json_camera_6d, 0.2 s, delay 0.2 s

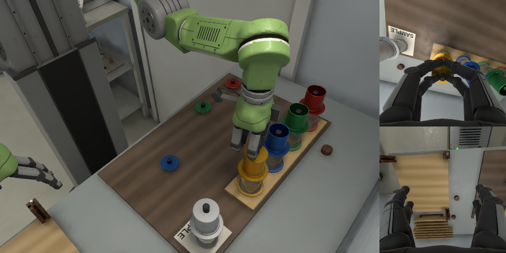R -323 143 558, 5 68 73, 70 -55 46, 126, tips 18 -74 147, 18 74 147, -18 74 147, -18 -74 147. L 132 43 670, 5 68 73, 47 -66 58, 0, tips 18 9 145, 18 -6 144, -18 -12 147, -18 13 146. Base. Camera 702, -5 -68 -73
{"right": {"position": [-0.323, 0.143, 0.558], "rotation": [-0.716, -0.485, 0.501, 0.696, -0.549, 0.463], "gripper": 0.126, "thumb": [0.018, -0.074, 0.147], "index": [0.018, 0.074, 0.147], "middle": [-0.018, 0.074, 0.147], "ring": [-0.018, -0.074, 0.147]}, "left": {"position": [0.132, 0.043, 0.670], "rotation": [-0.882, -0.311, 0.352, 0.467, -0.664, 0.584], "gripper": 0.000, "thumb": [0.018, 0.009, 0.145], "index": [0.018, -0.006, 0.144], "middle": [-0.018, -0.012, 0.147], "ring": [-0.018, 0.013, 0.146]}, "base": [0.000, 0.000, 0.000]}

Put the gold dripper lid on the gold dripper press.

{"right": {"position": [-0.323, 0.143, 0.558], "rotation": [-0.716, -0.486, 0.501, 0.696, -0.549, 0.463], "gripper": 0.126, "thumb": [0.018, -0.074, 0.147], "index": [0.018, 0.074, 0.147], "middle": [-0.018, 0.074, 0.147], "ring": [-0.018, -0.074, 0.147]}, "left": {"position": [0.132, 0.045, 0.672], "rotation": [-0.883, -0.310, 0.353, 0.467, -0.663, 0.585], "gripper": 0.022, "thumb": [0.018, 0.019, 0.147], "index": [0.018, -0.019, 0.147], "middle": [-0.018, -0.018, 0.147], "ring": [-0.018, 0.020, 0.146]}, "base": [0.000, 0.000, 0.000]}
